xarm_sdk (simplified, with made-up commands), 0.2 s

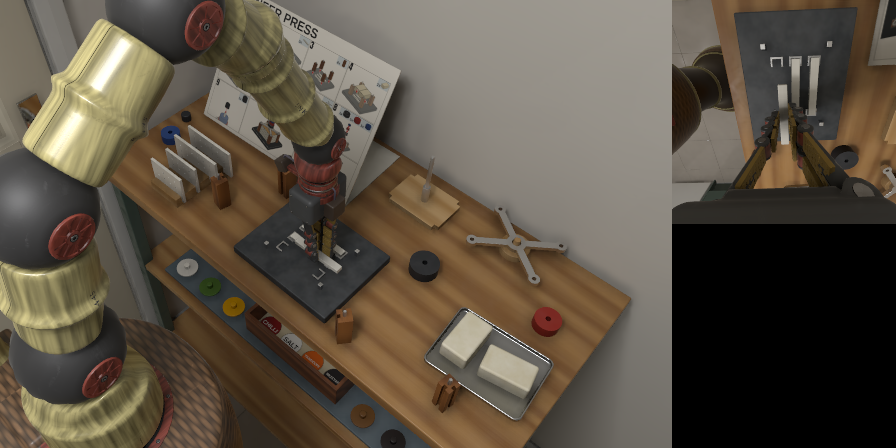R 491 34 82, 0 -1 -100, 100 3 0, 13. Base. Camera -50 -472 1081, 47 41 -78, 68 -73 3
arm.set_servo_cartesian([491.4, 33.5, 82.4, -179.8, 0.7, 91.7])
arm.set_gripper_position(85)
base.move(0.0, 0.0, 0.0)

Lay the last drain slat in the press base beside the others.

arm.set_servo_cartesian([481.4, 67.7, 68.0, -180.0, -0.1, 91.2])
arm.set_gripper_position(53)
